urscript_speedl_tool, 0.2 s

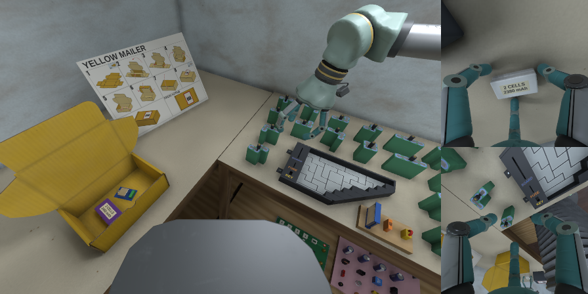R 208 347 388, -20 98 0, -18 -3 -98, 67, tips 0 -42 146, 36 21 147, -36 21 146. L -667 499 -73, 0 100 0, -64 0 -77, 88, tips 0 52 146, 44 -26 146, -45 -26 147. Base. Head 0 48. Camera 517, 0 75 67, 100 0 0

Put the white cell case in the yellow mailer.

speedl(in_tool([0.000, 0.000, 0.000, 0.00, 0.00, 0.00]), a=5) # right
rq_move(134) # right
set_thumb([0.000, 0.000, 0.000]) # right
set_index([0.000, 0.000, 0.000]) # right
set_middle([0.000, 0.000, 0.000]) # right
speedl(in_tool([0.013, -0.001, -0.003, 0.00, 0.01, -0.51]), a=5) # left
rq_move(96) # left
set_thumb([0.000, 0.000, 0.000]) # left
set_index([0.000, 0.000, 0.000]) # left
set_middle([0.000, 0.000, 0.000]) # left
set_base([0.000, 0.000, 0.00])
set_head([0.00, 0.00])
